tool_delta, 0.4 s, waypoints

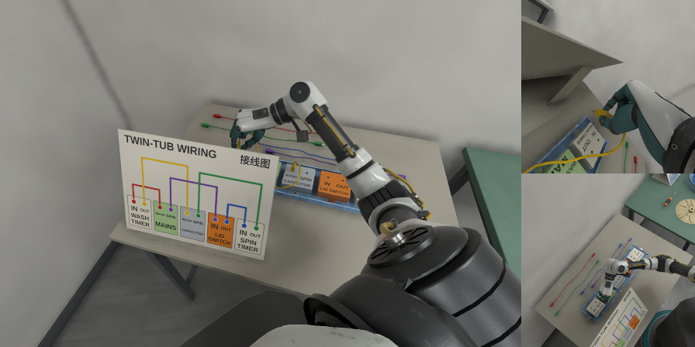R -63 490 510, -43 90 5, -89 -42 -16, 3, tips 17 33 124, 16 57 126, 7 44 67, -10 42 59, -21 40 53. Base. Camera 677, 0 77 64, 100 0 0

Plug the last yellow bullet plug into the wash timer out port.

R465479527499477447498t499506499i501495499m500500500r500500500l501500500 B500500500
